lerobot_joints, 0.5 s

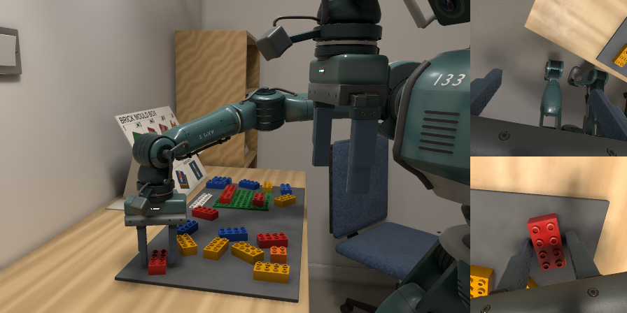R joints 86 5 -103 47 -83 78 -50, 589 -55 29, -1 0 -100, 100 3 -1, 42. L joints 127 58 -101 120 117 -98 63, 350 226 272, 0 0 -100, 0 -100 0, 110. Torso joints 328. Base. Camera 499 632 368, -8 -98 -20, -100 8 2
{"right_j1.pos": 86.3, "right_j2.pos": 4.9, "right_j3.pos": -103.2, "right_j4.pos": 47.4, "right_j5.pos": -83.4, "right_j6.pos": 78.1, "right_j7.pos": -49.8, "right_grip.pos": 38, "left_j1.pos": 127.3, "left_j2.pos": 57.6, "left_j3.pos": -101.4, "left_j4.pos": 120.3, "left_j5.pos": 117.2, "left_j6.pos": -97.6, "left_j7.pos": 62.6, "left_grip.pos": 100, "t1.pos": 328.3, "forward.pos": 0.0, "left.pos": 0.0, "turn_left.pos": 0.0}

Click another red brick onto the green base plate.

{"right_j1.pos": 86.3, "right_j2.pos": 4.7, "right_j3.pos": -103.1, "right_j4.pos": 46.9, "right_j5.pos": -83.4, "right_j6.pos": 78.2, "right_j7.pos": -50.1, "right_grip.pos": 0, "left_j1.pos": 127.2, "left_j2.pos": 57.6, "left_j3.pos": -101.5, "left_j4.pos": 120.3, "left_j5.pos": 117.2, "left_j6.pos": -97.6, "left_j7.pos": 62.5, "left_grip.pos": 100, "t1.pos": 328.3, "forward.pos": -0.1, "left.pos": -0.1, "turn_left.pos": 0.0}
